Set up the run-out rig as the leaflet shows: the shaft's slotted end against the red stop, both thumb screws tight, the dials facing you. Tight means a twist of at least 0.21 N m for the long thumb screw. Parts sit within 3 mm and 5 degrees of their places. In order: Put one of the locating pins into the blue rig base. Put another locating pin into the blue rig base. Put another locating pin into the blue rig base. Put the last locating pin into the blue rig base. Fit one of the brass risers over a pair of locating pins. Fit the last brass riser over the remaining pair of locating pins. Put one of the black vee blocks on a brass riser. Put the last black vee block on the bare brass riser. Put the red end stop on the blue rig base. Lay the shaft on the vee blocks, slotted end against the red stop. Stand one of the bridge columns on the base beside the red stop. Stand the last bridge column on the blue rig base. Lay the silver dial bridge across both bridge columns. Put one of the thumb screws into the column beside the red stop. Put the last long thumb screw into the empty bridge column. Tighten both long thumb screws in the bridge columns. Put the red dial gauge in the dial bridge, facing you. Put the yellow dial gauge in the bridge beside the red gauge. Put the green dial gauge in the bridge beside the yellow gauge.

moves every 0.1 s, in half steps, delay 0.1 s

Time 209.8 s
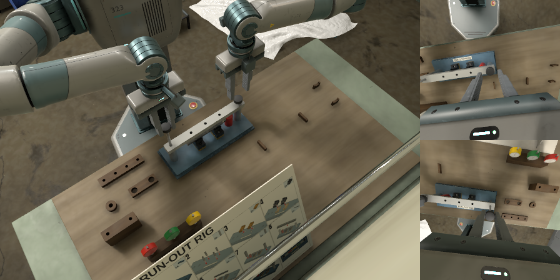C560 R468696369499600499418499442028e391616339 L519704405500600500581500559046e591649448

R504504501501492498500
R503504499
hold
hold
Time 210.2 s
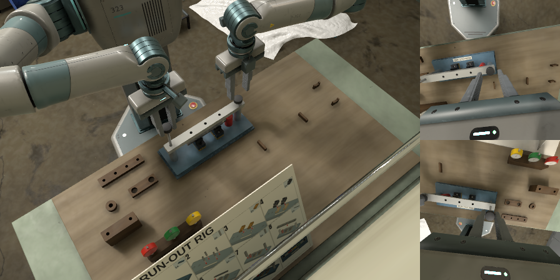C560 R469696369499600499420499440028e391616339 L519704405500600500581500559046e591649448

hold
R499498502500500500500
R499498502501502498500
R499498502501504498500
R499494502
R499488504
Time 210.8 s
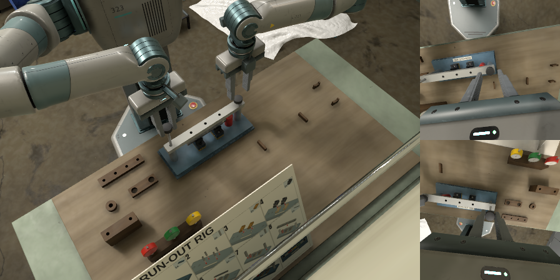C560 R469696369500600500419500441028e391616339 L519704405500600500581500559046e591649448

R499484504
R499484502
R499486502
R499486502
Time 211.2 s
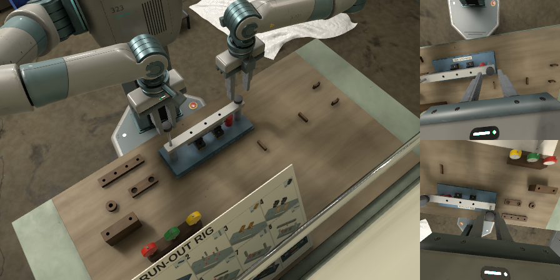C560 R469694369500600499419500441028e391615339 L519704405500600500581500559046e591649448

R497486501503500499500
R497488501504500500500
R498494499507500503500
R498500499509500505500
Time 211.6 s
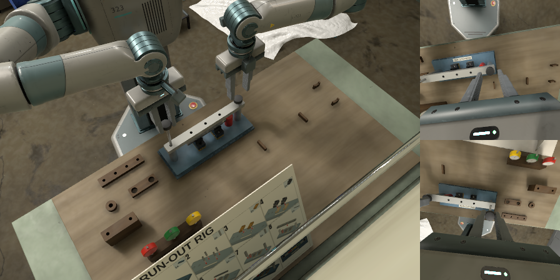C560 R469692369500600501419501441028e390615339 L519704405500600500581500559046e591649448

R498504499
R497508501
R497510501
R497516503
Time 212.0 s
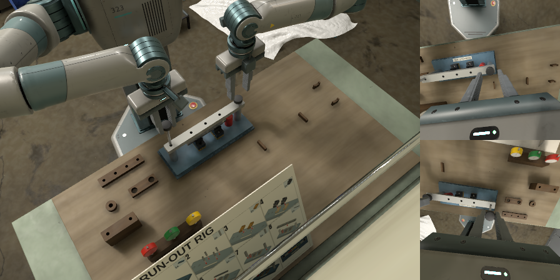C560 R469692369498600505419501441028e390616339 L519704405500600500581500559046e591649448

R497498501
R498498499
hold
hold
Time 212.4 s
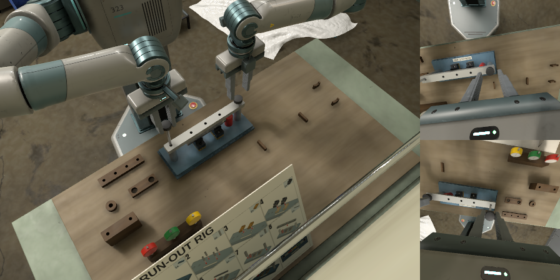C560 R469692368498600505419501441028e390617339 L519704405500600500581500559046e591649448

hold
hold
hold
R500502500
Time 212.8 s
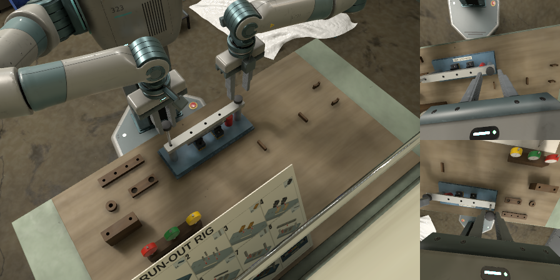C560 R469692368498600504419501441028e390617339 L519704405500600500581500559046e591649448

R500504500
R499506502
hold
hold
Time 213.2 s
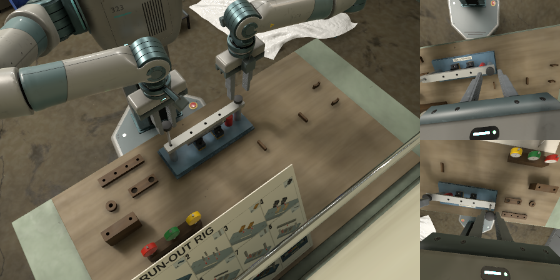C560 R469692368497600504419500441028e391617339 L519704405500600500581500559046e591649448

R497506501
hold
R497504501
hold
R499504504
R501504503
hold
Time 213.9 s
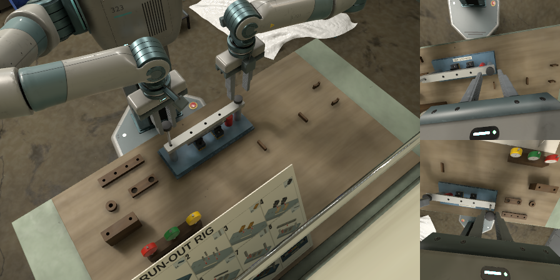C560 R469692368498600504419501441028e391617339 L519704405500600500581500559046e591649448

R500504500
R498506499
hold
R496504500
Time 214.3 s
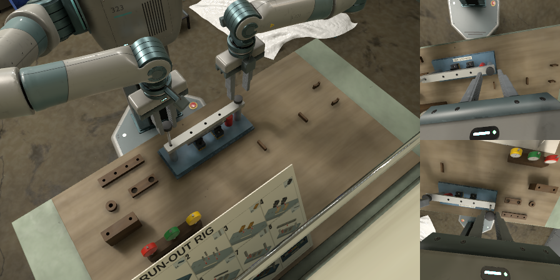C560 R469692368497600504419501441028e391617338 L519704405500600500581500559046e591649448

hold
R493504502
R492504503
R493504506
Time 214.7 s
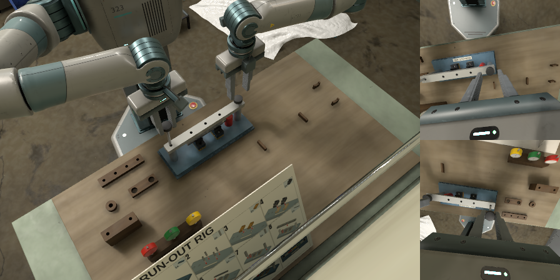C560 R469692368498600505419501441028e390617338 L519704405500600500581500559046e591649448

hold
hold
R499506504
hold
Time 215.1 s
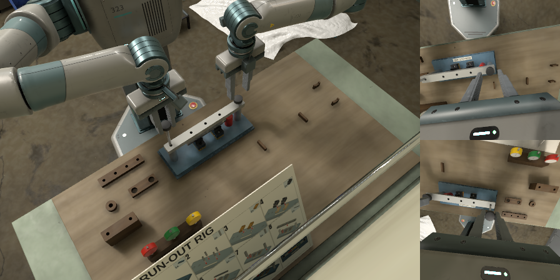C560 R469692368498600504419501441028e390617338 L519704405500600500581500559046e591649448

R501504503
R503504503
R504504501
R504504501
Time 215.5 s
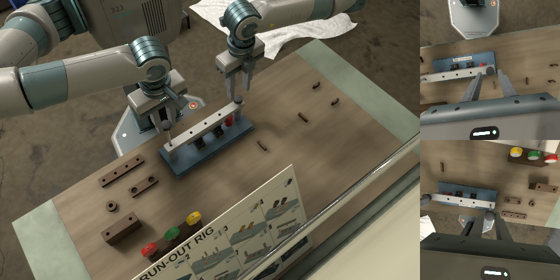C560 R469692369497600504419500441028e391617339 L519704405500600500581500559046e591649448

R504506501
R504504501
hold
R500504500
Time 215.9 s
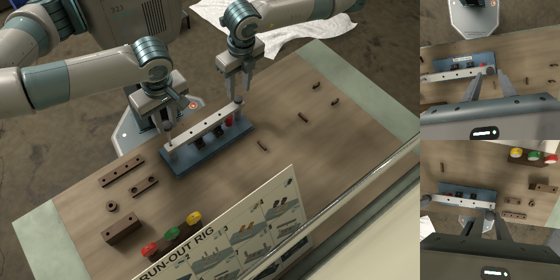C560 R470692368497600504419500441028e392617339 L519704405500600500581500559046e591649448

R498506499
R498504499
R496504499
hold
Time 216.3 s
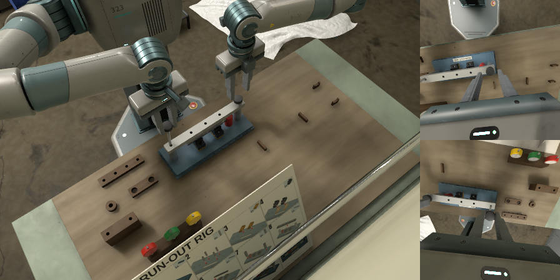C560 R470692368497600504419501441028e391617338 L519704405500600500581500559046e591649448

R494504500
R492506499
R491504501
R491504501
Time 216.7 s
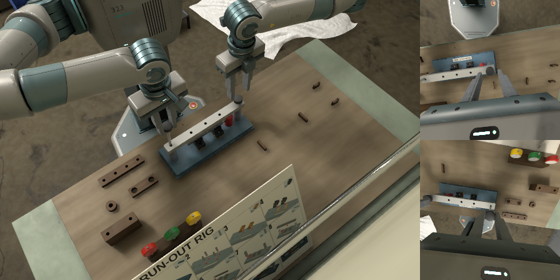C560 R469692368498600505419502441028e390618338 L519704406500600500581500559046e591649448

R490504503
hold
hold
R493506502
